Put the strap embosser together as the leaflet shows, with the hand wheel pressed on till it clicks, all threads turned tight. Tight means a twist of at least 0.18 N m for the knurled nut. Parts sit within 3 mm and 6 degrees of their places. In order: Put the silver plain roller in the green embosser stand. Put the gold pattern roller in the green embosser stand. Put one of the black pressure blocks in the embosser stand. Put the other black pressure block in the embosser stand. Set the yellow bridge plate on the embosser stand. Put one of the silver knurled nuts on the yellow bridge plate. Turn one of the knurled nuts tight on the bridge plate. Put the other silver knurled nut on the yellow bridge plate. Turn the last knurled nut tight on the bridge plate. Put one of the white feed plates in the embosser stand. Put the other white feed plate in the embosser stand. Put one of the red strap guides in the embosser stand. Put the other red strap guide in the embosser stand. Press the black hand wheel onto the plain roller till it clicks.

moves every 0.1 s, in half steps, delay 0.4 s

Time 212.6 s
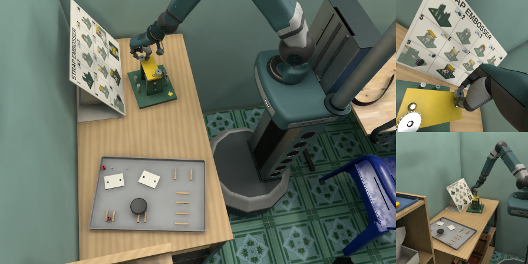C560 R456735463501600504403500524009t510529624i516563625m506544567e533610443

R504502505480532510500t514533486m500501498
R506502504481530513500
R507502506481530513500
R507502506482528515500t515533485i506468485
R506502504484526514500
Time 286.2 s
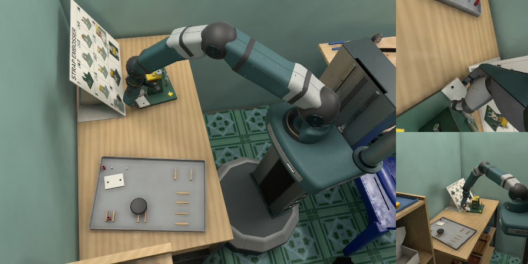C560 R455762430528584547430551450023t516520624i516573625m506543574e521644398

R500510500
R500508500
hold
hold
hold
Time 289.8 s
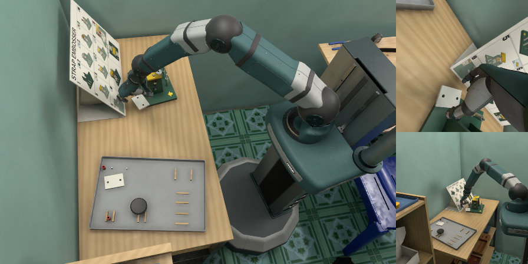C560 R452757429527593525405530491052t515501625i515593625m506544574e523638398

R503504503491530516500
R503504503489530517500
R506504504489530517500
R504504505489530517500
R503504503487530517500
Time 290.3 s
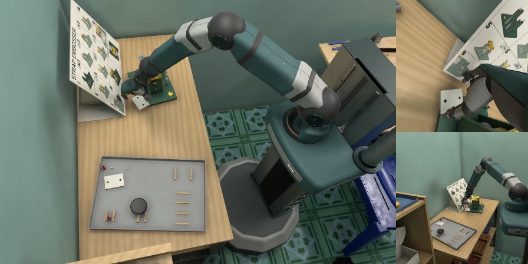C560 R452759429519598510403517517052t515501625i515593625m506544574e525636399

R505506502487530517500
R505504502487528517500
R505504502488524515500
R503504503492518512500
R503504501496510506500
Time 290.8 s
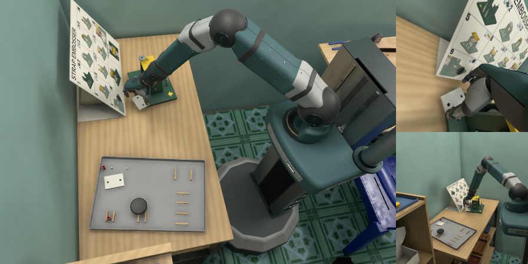C560 R452760429505600497409506542052t515501625i515593625m506544574e526635400

hold
hold
hold
hold
hold
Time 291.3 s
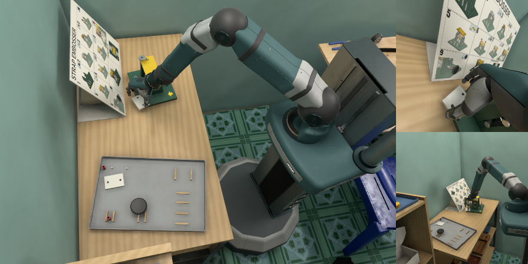C560 R453761429492599489419500558052t515501625i515593625m506544574e526635401

R501502502
R503508503500502500500
R506516504
R505520502
R501518502
R501512502
R500506500
hold
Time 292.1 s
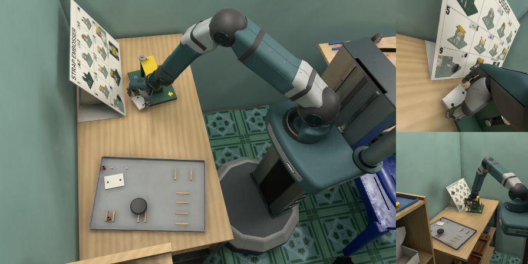C560 R453762430492599488419500559052t515501625i515593625m506544574e526636402

R500500500t500504500i500495500
hold
Rt500504500
Rt500504500i500495500
Rt500502500i500497500
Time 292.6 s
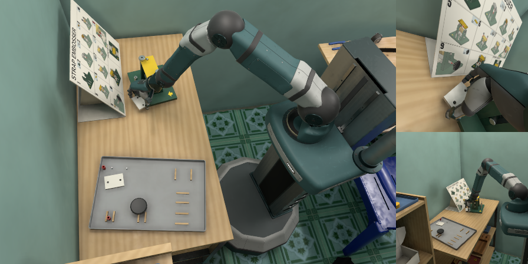C560 R454765430492599489419500559052t515501625i515593625m506544574e525639403

Rt501506500i501493500m500500497
Rt501509500i501491500
Rm500500497
Rt500511500i500490500m500500497
Rm500500497
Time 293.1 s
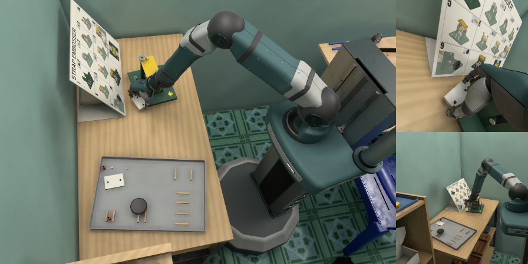C560 R454765430492599489419500559047t515504624i515588625m506544574e525639403

Rm500500497
Ri501490500m500500497
hold
R500496500t501510500m500500497
R499492498
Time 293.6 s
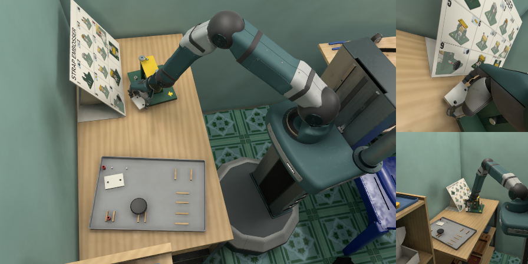C560 R454765430492599489419500559045t515505624i515587625m506544569e525639403

R499486498t501509500m500500497
R499484498i500491500m500501498
R499478498m500501498
R497474497
R497474497
R499478496
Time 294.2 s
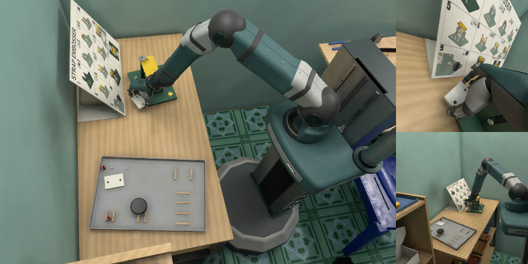C560 R454763430492599488419500559045t515505624i515587625m506544564e525637402

R499486498
R500494500500500500500
hold
R500500500
hold
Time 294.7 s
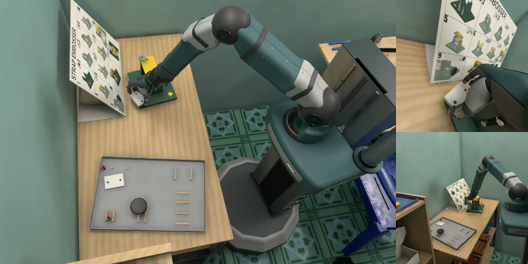C560 R453758429491599488419500559045t515505624i515587625m506545563e527633401

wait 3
R498492501497502499500
R499482503497504497500
R498468505493506494500
R498458507490510491500
R498460518488514490500
R496468529485518488500
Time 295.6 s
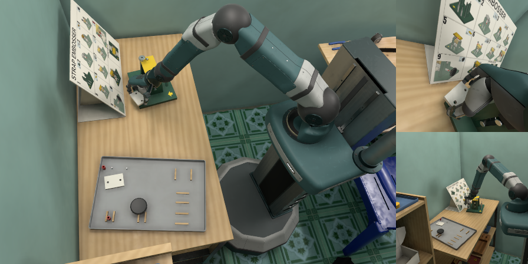C560 R453756429492599487420501559045t515505624i515587625m506545563e528632401

R496480540484520487500
R494488547484522487500
R496496546488518492500
R496500542493514494500
R498502529
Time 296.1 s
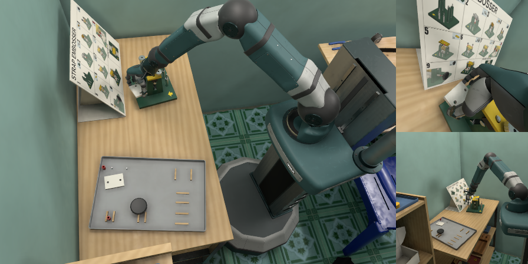C560 R452747434498597477428514568045t515505624i515587625m506545563e530628401

R500502517
R502502510
R501500504500502500500
hold
R500500500
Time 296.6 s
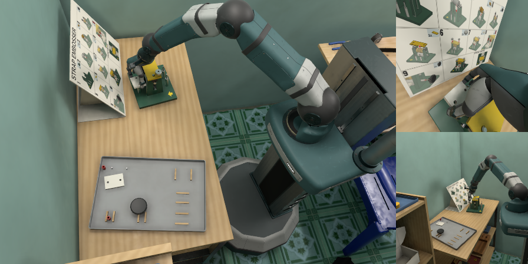C560 R451747443501595470437524574045t515505624i515587625m506545563e530633406

hold
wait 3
R496502508
R492502518500502500500
R489504523
R489506523501504502500
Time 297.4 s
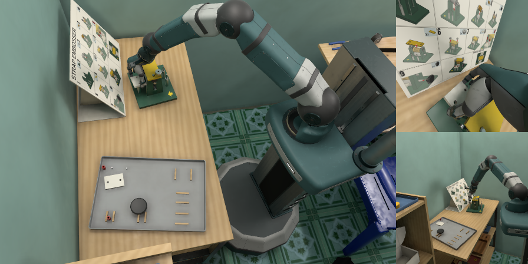C560 R452747444501595470438524575045t515505624i515587625m506545563e530633407

R492510518
R496510512
R498508507
R501508502
R500508500
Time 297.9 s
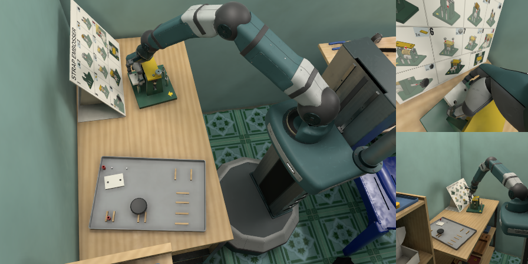C560 R449748448500595470440524576045t515505624i515587625m506545563e529636409

R500508500
hold
hold
hold
hold
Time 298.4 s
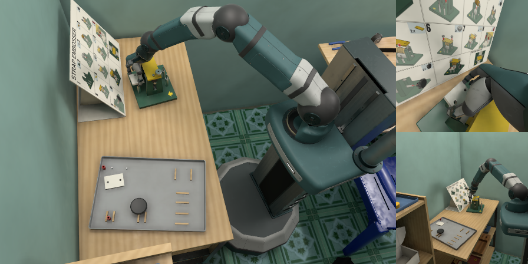C560 R449751449500595470440523576045t515505624i515587625m506545563e529639410

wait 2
R502500499
R502502499t500507500i501493500
Rt500502500i500498500
Rt500499500i500501500
Rt500497500i500503500
Rt500496500i500504500
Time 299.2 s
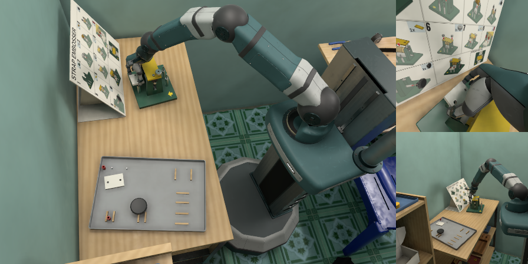C560 R449751449500595470440523576045t515505624i515587625m506545563e528639410

Rt500496500
Rt500498500i500503500m500499503
Rm500500506
Ri500501500m500500506
Rm500500506
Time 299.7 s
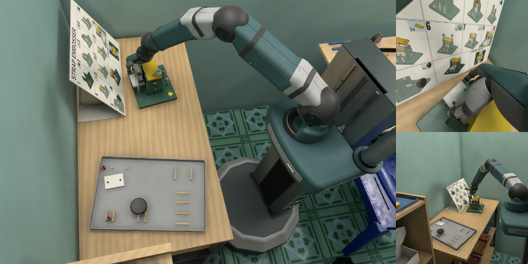C560 R449751449500596470440523576050t515503624i515590625m506545563e528640410

Rm500500505
Rm500499505
hold
R500498500
R500492500
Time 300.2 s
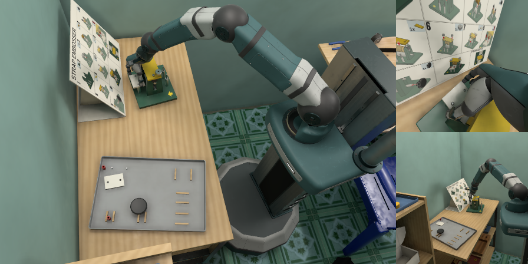C560 R449751449500595470440523576053t515501624i515593625m506544569e528640410

R500484500
R500472500
R499462498
R498456490500496500500
R497454474502492499500
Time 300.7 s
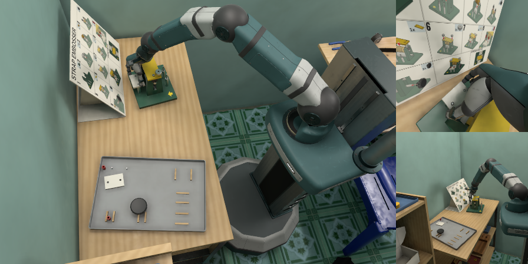C560 R449751449500595470440523576052t515501624i515593625m506543574e529639410

R495460446504482500500
R492466420507474502500
R491478401509468501500
R490492393509466501500
R489510391509464501500
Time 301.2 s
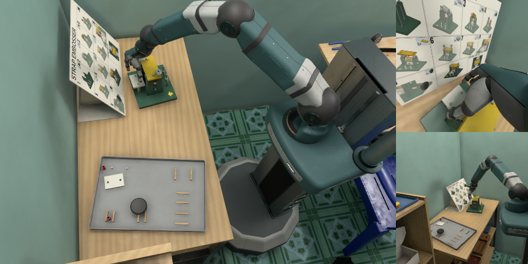C560 R449741447500596471438523575052t515501624i515593625m506543574e531632407

R488522392510464503500
R488530392510464503500
R489530391510466503500
R489532391510466503500
R492532392510464503500
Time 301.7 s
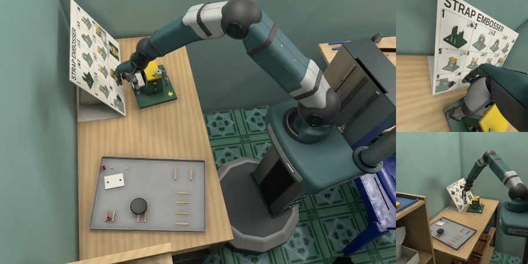C560 R447737424506598480419516556052t515501624i515593625m506543574e531624396

R490532393510464503500
R490530393510466505500
R490530393510466505500
R492532392510466505500
R492530392510466505500
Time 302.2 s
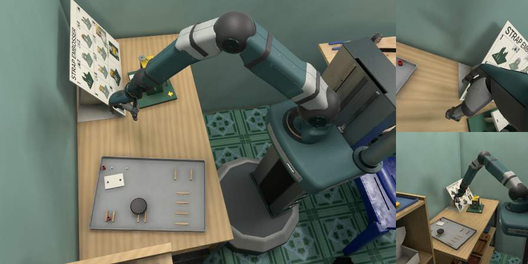C560 R444745397508599492405510529052t515501624i515593625m506543574e526625384

R492528392511466507500
R492526392509464507500
R495524393509466507500
R494524404508470505500
R495526419507474506500
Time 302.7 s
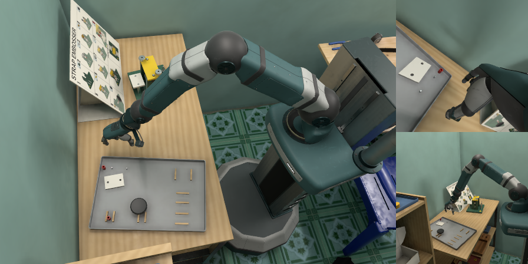C560 R442753370505600503400505498052t515501624i515593625m506543574e522630371

R497524446504484505500
R500518470501492502500
R500508487
R502504495500498500500
hold
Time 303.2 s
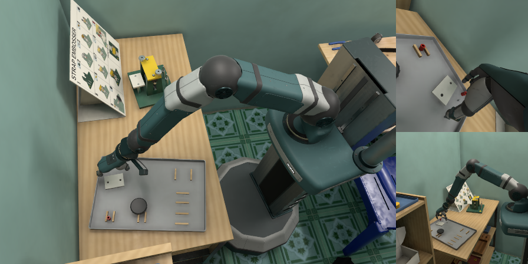C560 R440760346497599512405501470052t515501624i515593625m506543574e519636359

hold
hold
hold
hold
R498508501
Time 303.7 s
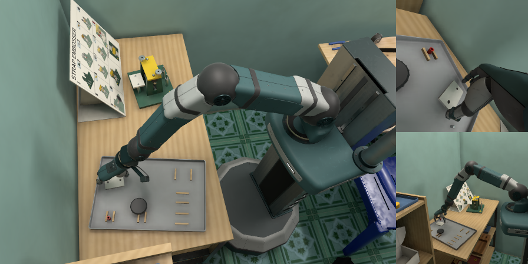C560 R440763342496599513406500466052t515501624i515593625m506543574e519638357

R498516501
R498520501
R498518501499500503500
R498514501
R500510500
R500506500
hold
R500500500
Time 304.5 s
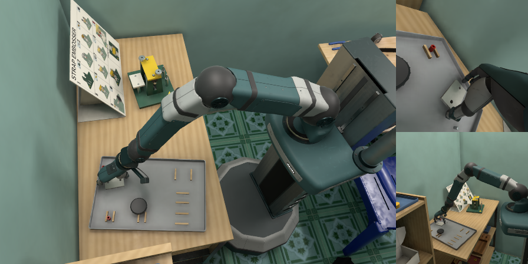C560 R439766342495599513406500467052t515501624i515593625m506543574e517641356

Rt500505500i500494500
hold
Rt500505500i500494500
Rt500505500i500494500
Rt500505500i500494500
Rt500501500i500498500
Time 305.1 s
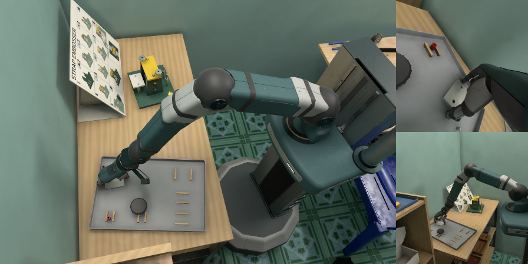C560 R439768342495599513406500467051t515501624i515592625m506543574e517642356

Rt501506500i501495500m500500499
Rt501510500i501491500m500500497
Rt501512500i501489500
Rm500500497
Rt501512500i501488500m500500497
Rm500500497
Rt500512500m500500497
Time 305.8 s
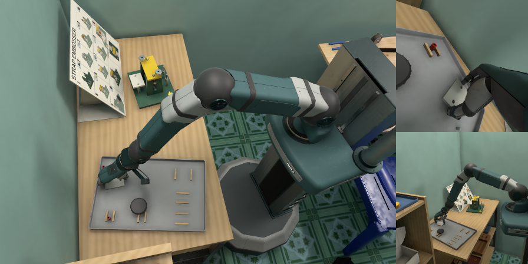C560 R439768342495599513406499467043t515506624i515585625m506543572e517642356

R500500500499502498500
R499500503492512496500m500500497
R499502503485522495500
R500502504482528496500t501512500m500500497
R500502506480528497500
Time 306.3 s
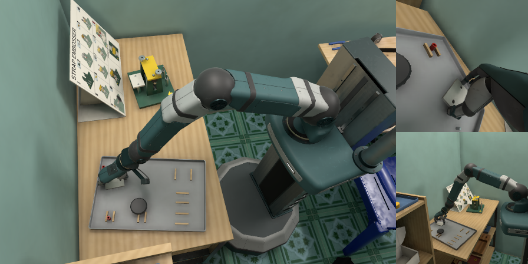C560 R439768342495599513406499467043t515506624i515585626m506543568e517642356

R500502506480528497500
R500502504480528497500t502512500m500501498
R500502504480528499500
R500502506480528499500
R502502506481526501500
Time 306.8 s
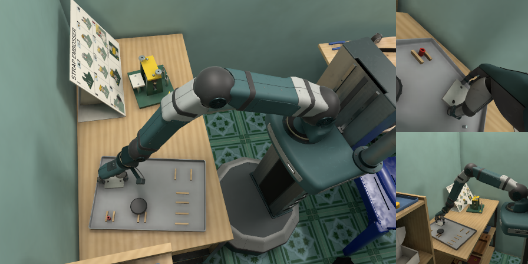C560 R439768343499600499401499487043t514506624i516585626m506543564e517642357

R501502504480526503500
R501502504480526503500
R501502504482524502500t501509500i500491500
R501502502488514502500t500503500i500497500
R501502502t500499500i500501500
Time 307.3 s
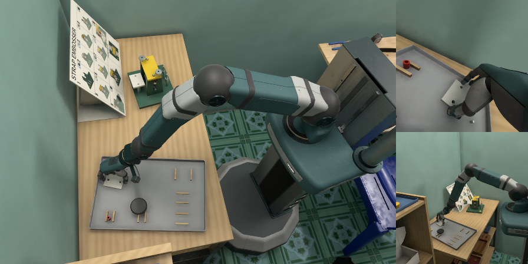C560 R439768343498598481401500512043t515506624i516585626m506544563e517642359

Rt500497500i500503500
Rt500497500i500503500
R500502500
hold
R500504500
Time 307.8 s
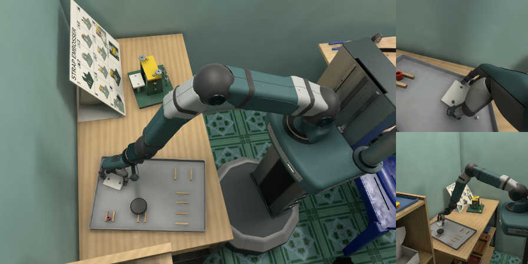C560 R440768343493596472403500525046t515504624i516587626m506544563e516642360

R500506500t500504500i500496500m500499512
Rt500505500
R500506500500500500500
Rt500505500i500495500
Rt500505500
Rt500502500i500499500
Rt500506500i500495500m500500499
Rt500510500i500491500m500500497
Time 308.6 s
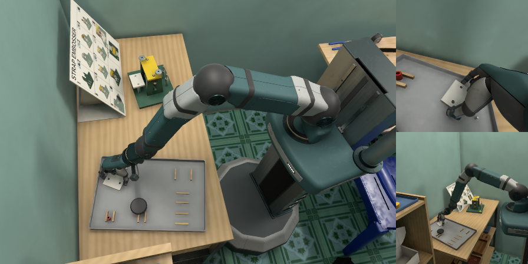C560 R439768343493596472403500525045t516505624i516586625m506543574e516643360

Rt500512500i500489500
Rm500500497
Rt499512500i500489500m500500497
Rm500500497
hold
Rm500500497
R500502500t500510500i501490500m500500497
R500498500t499509500i500491500m500500497
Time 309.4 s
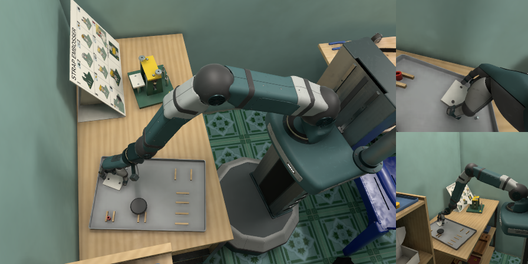C560 R439768343493596472403500525043t516506624i515585626m506543570e516643360

R500492500m500500497
R500484500t499507500i500493500
R500478500t501507500m500501498
R500474500
R500476500m500501500
R500480500
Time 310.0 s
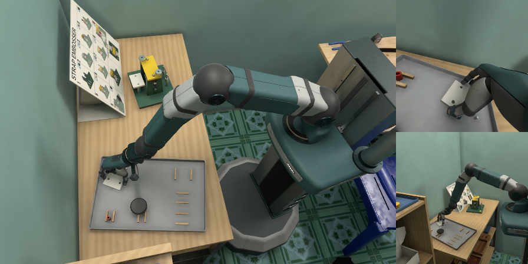C560 R440767343493596472403500525043t515507624i515585626m506544565e517642360

R500488500
hold
hold
hold
hold
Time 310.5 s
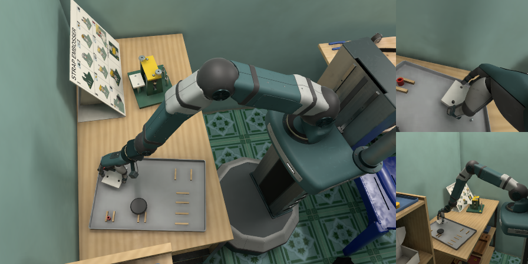C560 R440761343493596472403500525043t515507624i515585626m506545564e518637360

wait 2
R508494510500502500500
R520484525500504500500
R536468546500508500500
R550456565500512500500
R556452577500516500500
R561454584500516500500
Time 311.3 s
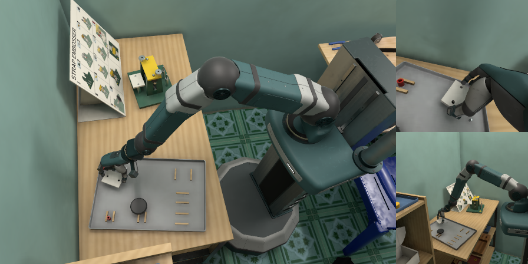C560 R440761344493596472403500526043t515507624i515585626m506545564e519636360

R564466587499518498500
R566476591499520498500
R565484595499522498500
R566490597500522500500t499507500
R566492599500524500500
